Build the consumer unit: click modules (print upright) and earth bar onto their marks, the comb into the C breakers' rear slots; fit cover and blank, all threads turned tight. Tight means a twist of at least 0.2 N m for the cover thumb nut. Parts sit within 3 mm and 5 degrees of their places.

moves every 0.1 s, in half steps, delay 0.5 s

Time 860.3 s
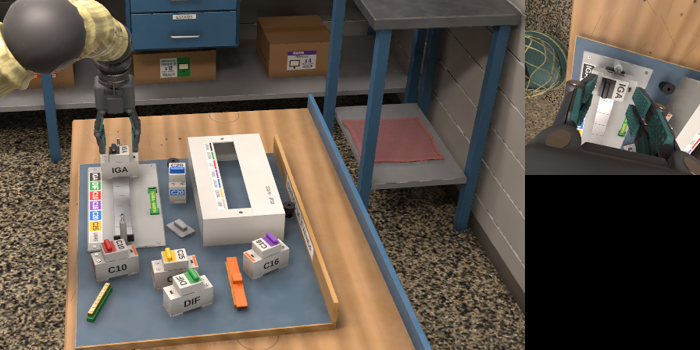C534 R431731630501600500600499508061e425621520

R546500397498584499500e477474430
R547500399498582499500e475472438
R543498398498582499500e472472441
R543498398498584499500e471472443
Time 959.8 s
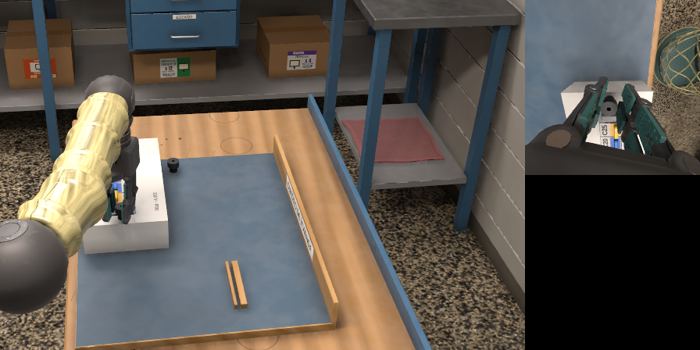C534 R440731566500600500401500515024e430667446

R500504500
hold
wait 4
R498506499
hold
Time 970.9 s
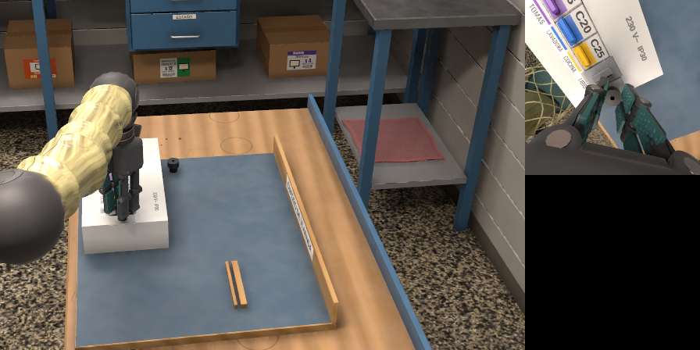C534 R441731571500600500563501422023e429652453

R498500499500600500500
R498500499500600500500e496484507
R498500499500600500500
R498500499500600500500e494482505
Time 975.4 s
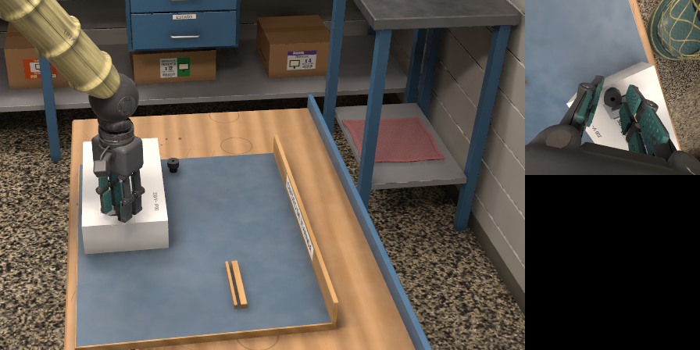C534 R440731571500600500408500539035e382580522

R500500500501396502500e547538420
R500502500499394502500e549544421
R500502500500396500500
R499500502500396500500e544548432
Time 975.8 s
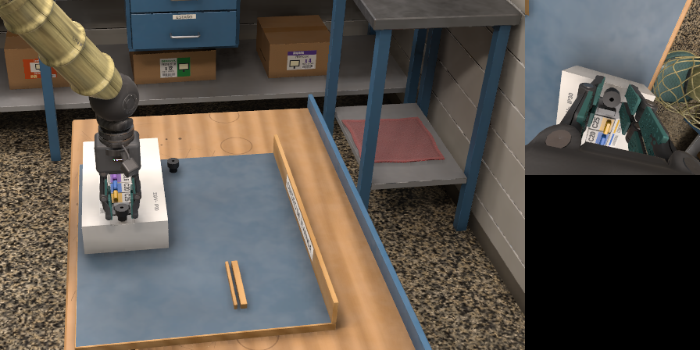C534 R440731571501600500410500456035e391584507

R499498502499396502500
R500500500499396502500e539554441
R500502500499394502500
R499500502500394500500e534552450
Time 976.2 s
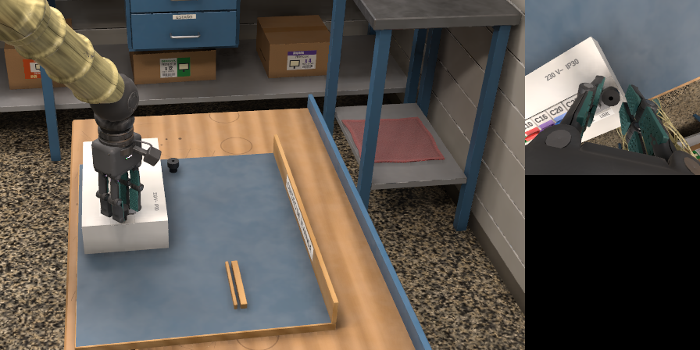C534 R440732571500600500470500405035e401593491

R499500502502396501500
R498500499499396502500e527550460
R498500499499394502500
R499500502499394502500e524544470
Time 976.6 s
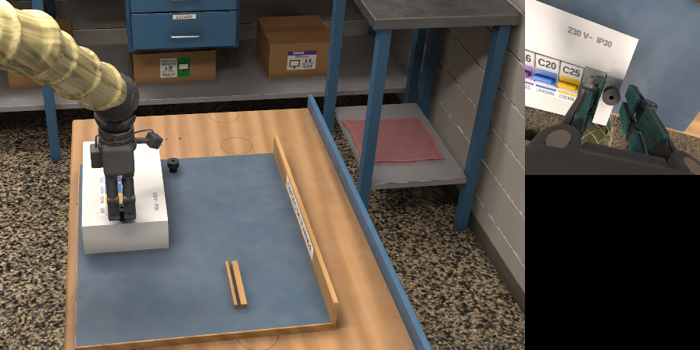C534 R440732571500600500548500412035e410605478

R499500502500394500500
R499502502500396500500e518540476
R499500502499396502500
R500500500499394502500e517538478
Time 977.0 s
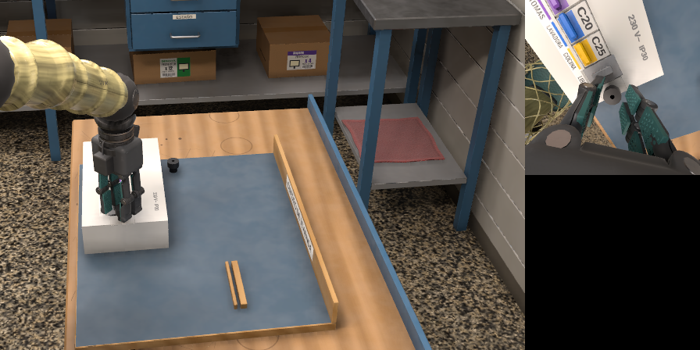C534 R440732570500600500593500464035e416615469

R498500499500394500500
R498500501500394500500e514534481
R498500501499396502500
R500500500499396502500e510532486
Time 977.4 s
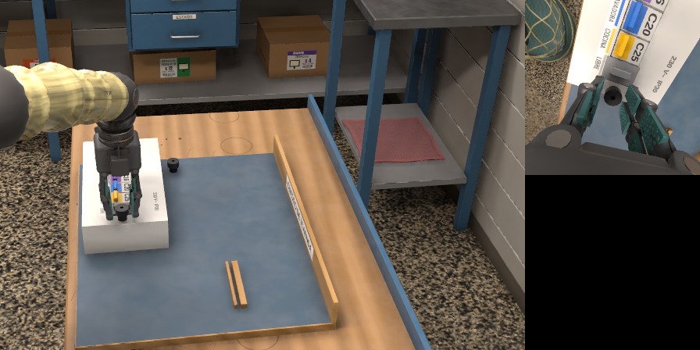C534 R440732571500600500591500542035e420624464

R500500500499396502500
R499500502502398501500e508528488
R499500502502400501500
R499500502500398500500e509526490
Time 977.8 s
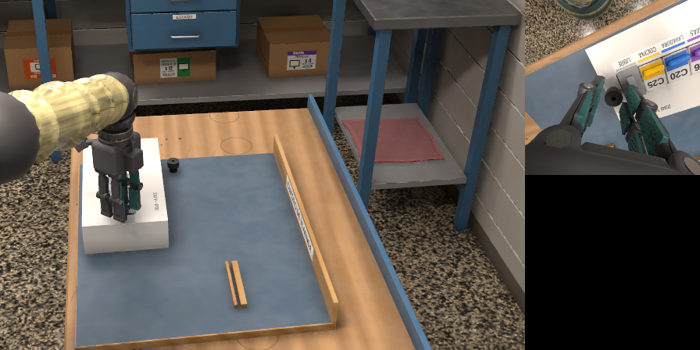C534 R440732571500600500532500595035e423631460

R500500500500398500500
R500500500499400502500e507524492
R498500501499410502500e511534493
R498500501500430500500e511536491
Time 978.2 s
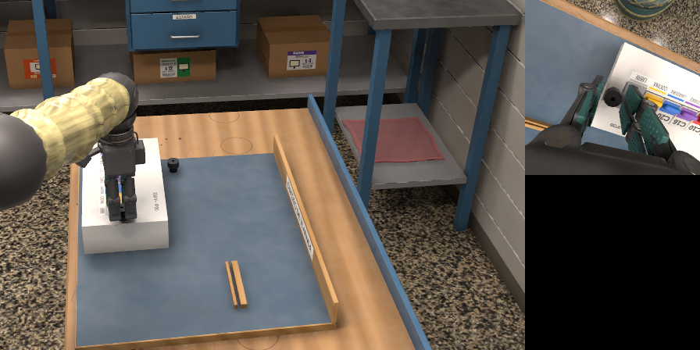C534 R440732571500600500457500590035e425637457

R500500500500454500500e508530488
R500500500500478500500
hold
hold
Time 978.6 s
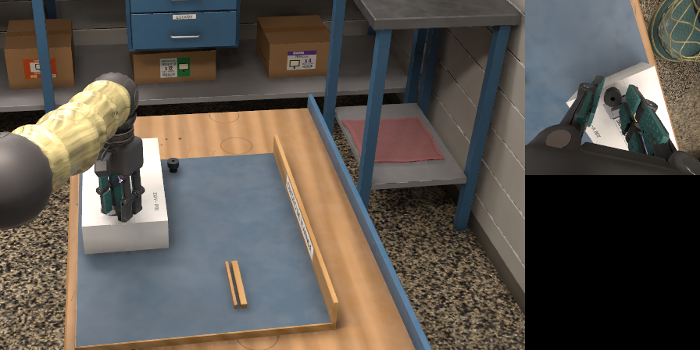C534 R440732571500600500407500537035e427644455

hold
R500500500500522500480
R500500500500548500500e498494499
R498498501500574500500
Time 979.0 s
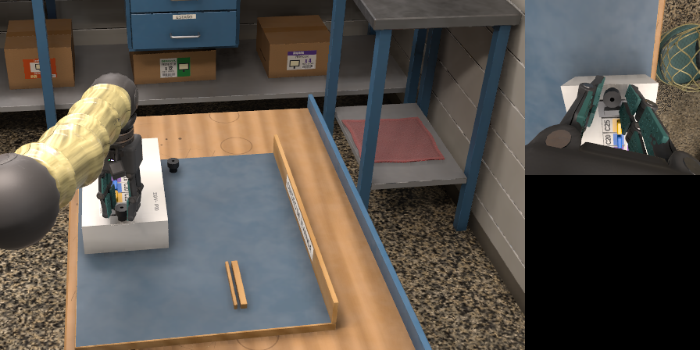C534 R440732571500600500401500515035e428648454

R498498499500592500500e494482505
R498498499501598498500e496486507
R498498499499600498500
R498498499500602500504e494478506
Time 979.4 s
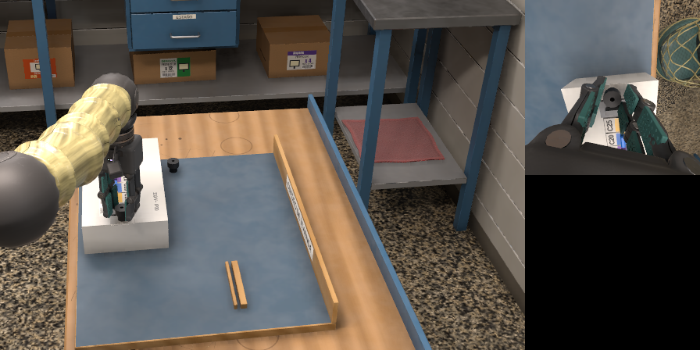C534 R441732571500600500405500533023e428647454

R498498499500602500500
R498498499498600499500e493478508
R498498499498600499500
R498498499498600499500e493478508
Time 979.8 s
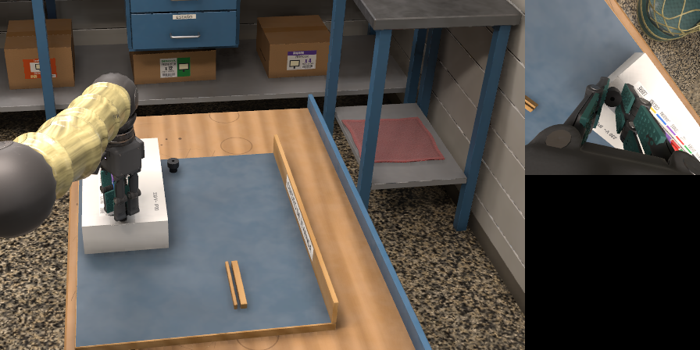C534 R440732571500600500459500591022e427643456

R499498498498600499500
R499498498498602499500e491472510
R499498498498602499500
R499498498499606498500e490470514
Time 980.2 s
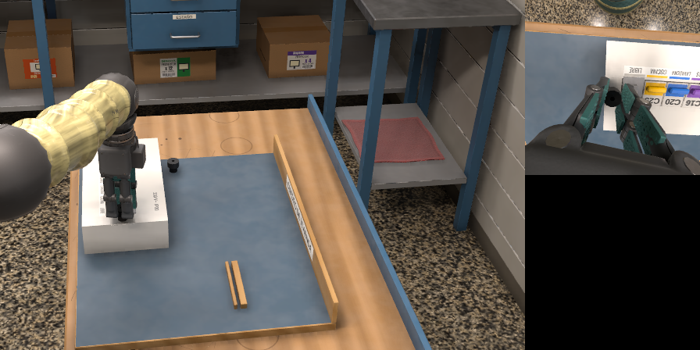C534 R440732571500600500534500594022e425638457

R499498498498606499500
R499498498498604499500e487466515
R499498498498606499500
R499498498498608499500e483462520
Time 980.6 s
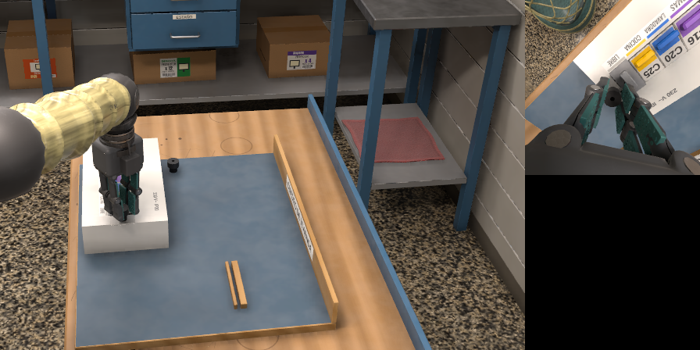C534 R440732571499600501586500552022e423632459

R499498498498606499500
R499498498498604499500e482460524
R499498498498606499500e482460526
R499498498498606499500
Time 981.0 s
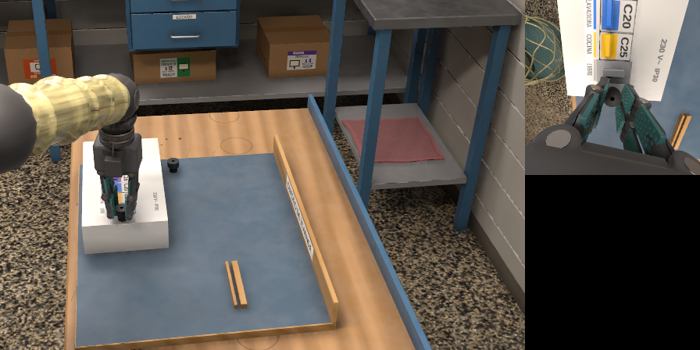C534 R441732571500600501593501464022e420625463

R499498498498608499500e475452534
R499498498498606499500
R499498498498606499500e470448543
R499498498498606499500e469448547
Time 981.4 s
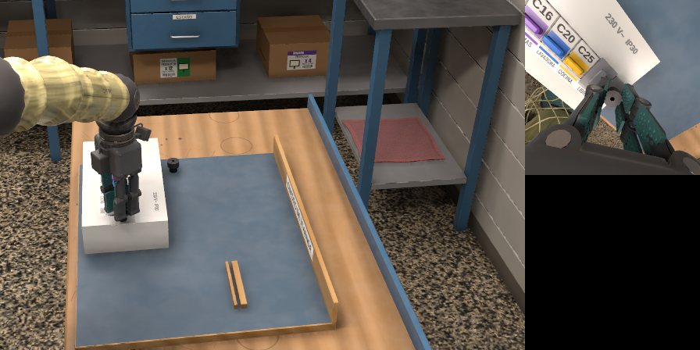C534 R441732571500600501548501412022e417617467

R499498498498606499500e465448552
R499498498498604499500e461446559
R499498498496604499500e459446565
R499498498496606499500
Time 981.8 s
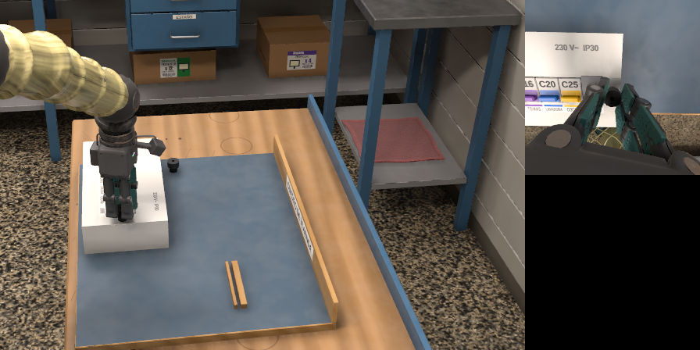C534 R441732571500600501470501405022e411607475

R499498498498606499500e453450573
R499498498498594499500
R499498498498576499500e464468558
R499498498498562499500
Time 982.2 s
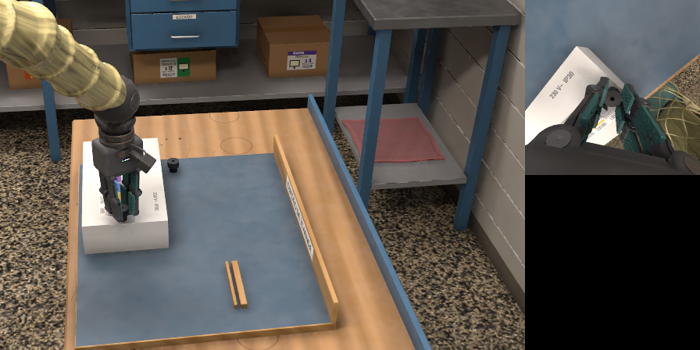C534 R440732571500600501410501456022e404596487

R497498497498558501500e456468576
R497498497498556501500e439464603
R497496497496550499500e438470609
R499496498496532499500e456482576
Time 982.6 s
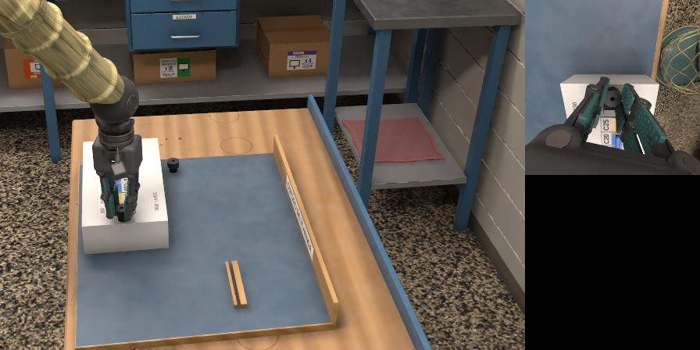C534 R440732571500600501403500524022e395587501

hold
hold
hold
R500500500500500500500
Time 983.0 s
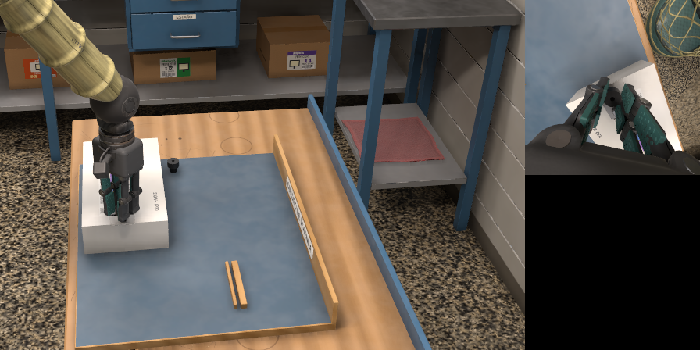C534 R441732571500600501424499564022e385581519

hold
hold
hold
R500500500500500500500
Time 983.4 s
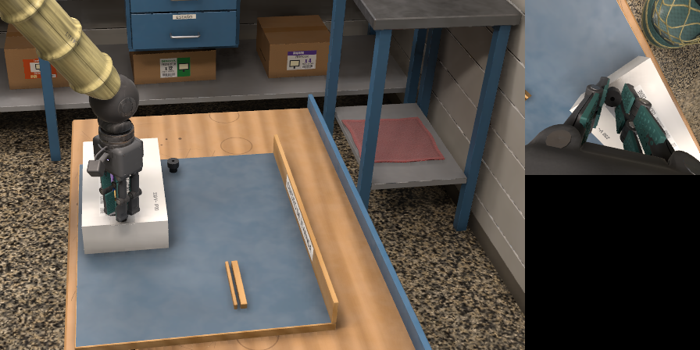C534 R441732571500600501425499566022e383580523

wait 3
R499498498498476499513e496498507
R499496498498450499500e493496510
R499496498498430499500e503500489
R498498499500416500500
R501502498499406502500
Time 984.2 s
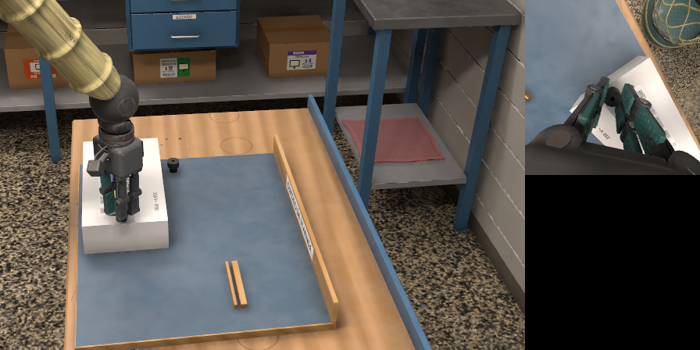C534 R441732571500600501426499567022e383581523

R501502498499398502500e544522425
R499500502499394502500
R499498502500394500500e548532418
R500500500500396500500
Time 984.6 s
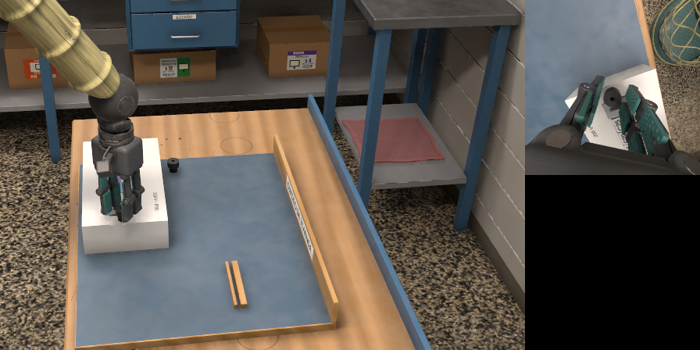C534 R440732571501600500405501532035e384581519

R500502500501396502500e549542423
R499500502499396502500e549548423
R499500502500394500500
R498500499500396500500e540550437
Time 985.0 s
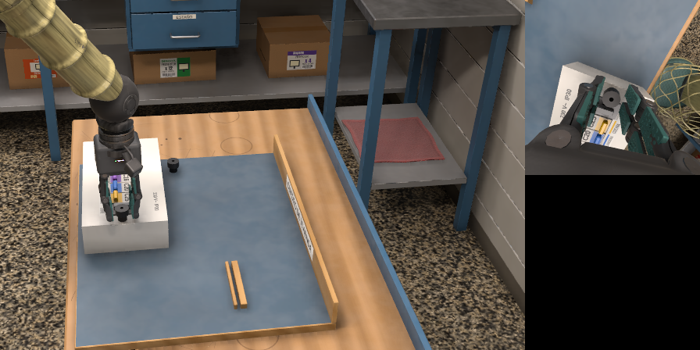C534 R440732571500600500410500456035e394586503

R498500501499394502500
R500500500499394502500e537554446
R500500500501396502500
R499500502501396502500e530552455
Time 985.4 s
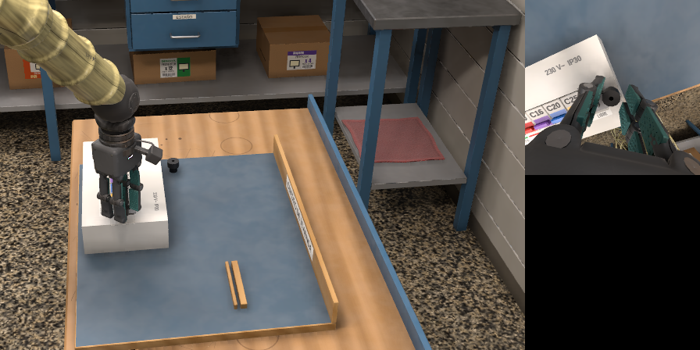C534 R441732571500600500479500402035e404596487

R499500502500394500500
R499502502500394500500e525546466
R498500501500394500500
R500500500500396500500e521544471
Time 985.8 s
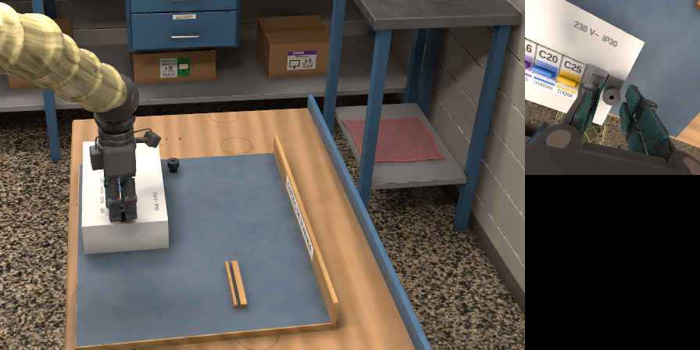C534 R440732570500600500548500412035e412607475

R500500500499394502500
R500500500499396502500e517540478
R498500501500394500500
R498500501500394500500e514536481
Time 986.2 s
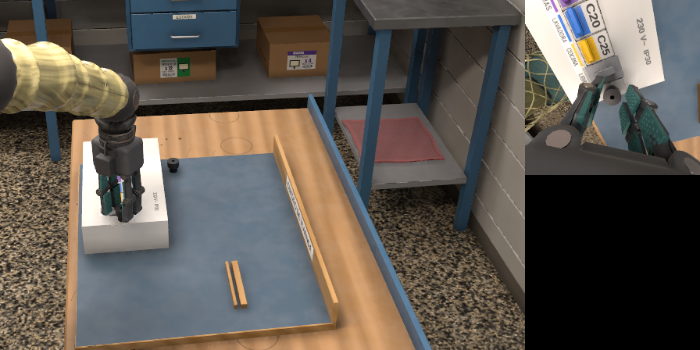C534 R440732571500600500596500473035e417617467

R499500502500394500500
R500502500499396502500e513534485
R500500500499394502500
R498500499499396502500e510530486
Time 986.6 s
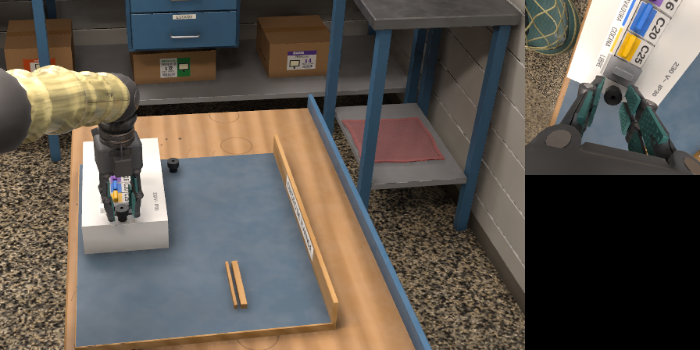C534 R441732571500600500586500551035e421626463

R499498502500400500500
R499500502500400500500e508524488
R499500502499398502500
R498500499499400502500e507526490
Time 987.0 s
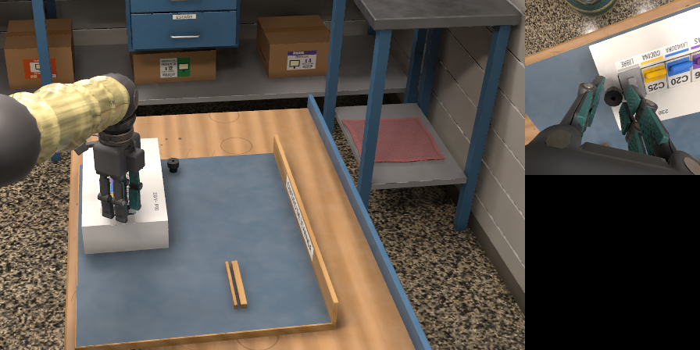C534 R440732571500600500522500597035e424633459

R499498502502400501500
R499500502500408500500e510532488
R498500499500428500500e511538491
R500502500499454502500e509532490
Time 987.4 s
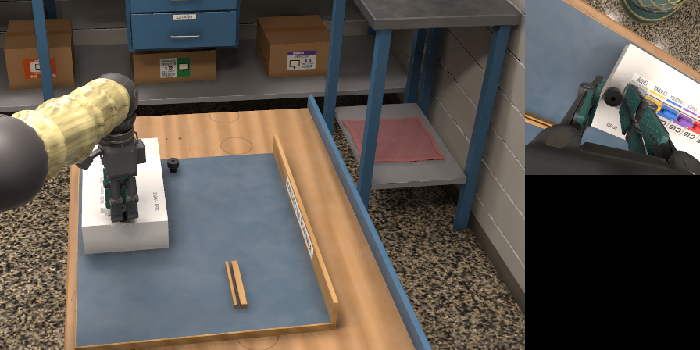C534 R440732571500600500448500585035e425638457

R500500500500480500500
hold
R498498501500500500500
hold
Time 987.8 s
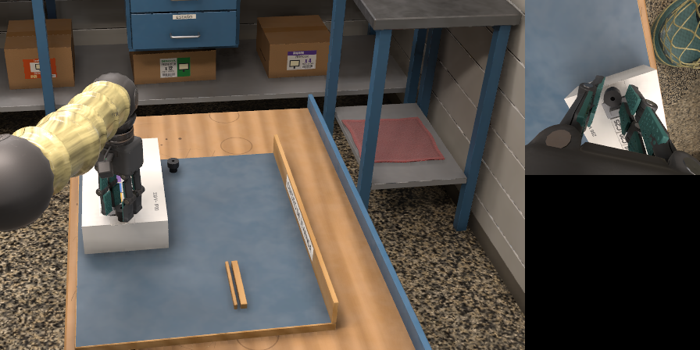C534 R440732571500600500405500530035e427645455

hold
hold
R499500502500522500480
R499498502500546500500
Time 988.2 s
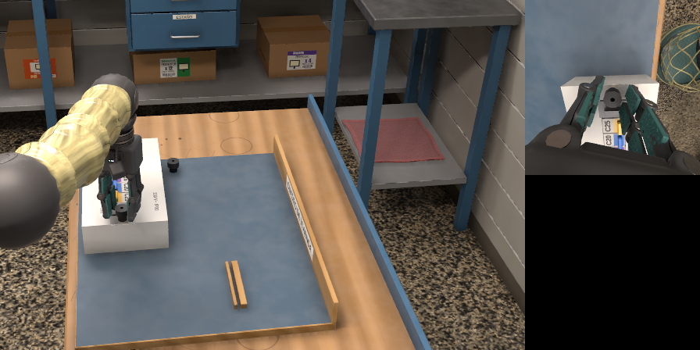C534 R440732570500600500401500516035e428647454

R499498502500572500500e497490503
R498498499500592500500
R498498499501598498500e494484505
R498498499499600498500
R498498499498602499504e496480507
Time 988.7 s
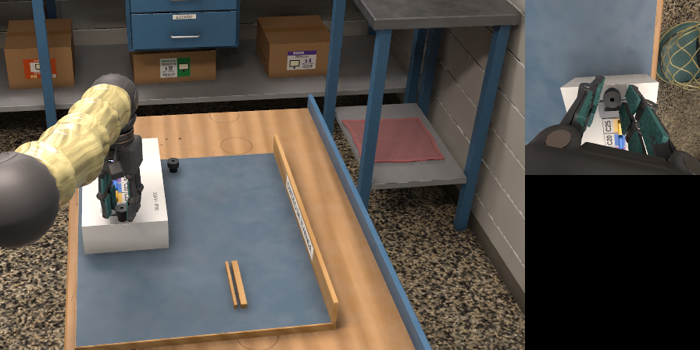C534 R440732570500600500404500528027e428646455

R498498499498600499500
R498498499498600499500e493476508
R498498499498600499500
R499498498498600499500e493476510
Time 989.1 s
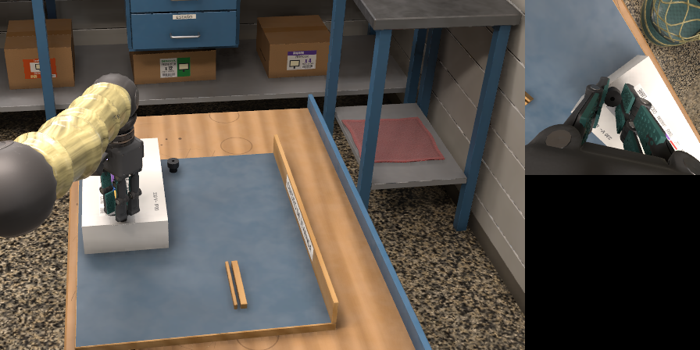C534 R440732571500600500451500587022e427643456

R499498498498604499500
R499498498498606499500e490472512
R499498498498606499500
R499498498498606499500e489468515
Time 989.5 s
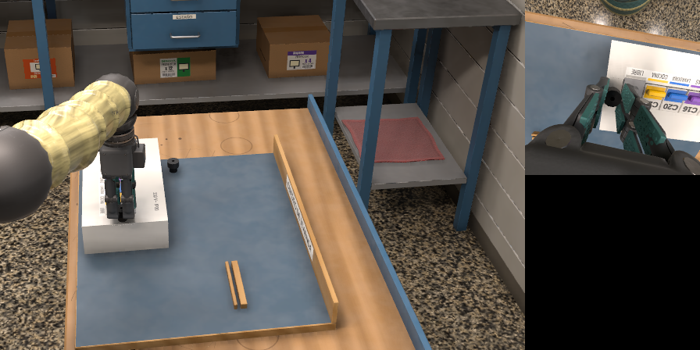C534 R440732571500600501525500597022e425638457

R499498498498606499500
R499498498498606499500e488466517
R499498498498606499500
R499498498498604499500e485464523
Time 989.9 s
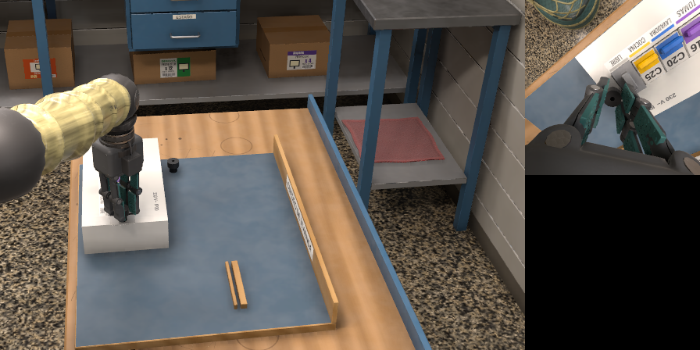C534 R440732571500600501581500558022e423632459

R499498498498606499500
R499498498498606499500e482460526
R499498498498606499500
R499498498498606499500e477456533
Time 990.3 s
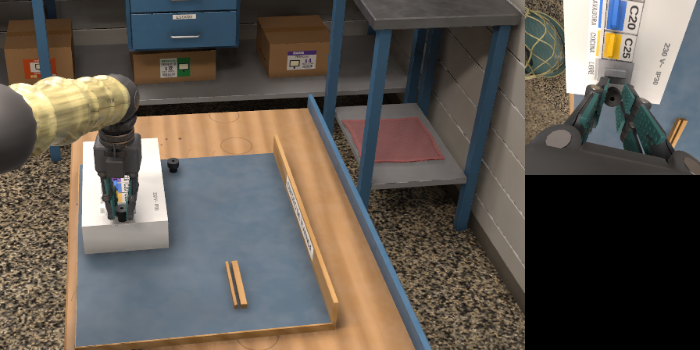C534 R440732571500600501598501481022e420625463

R499498498498606499500
R499498498498604499500e473450540
R499498498498606499500e472450544
R499498498498608499500
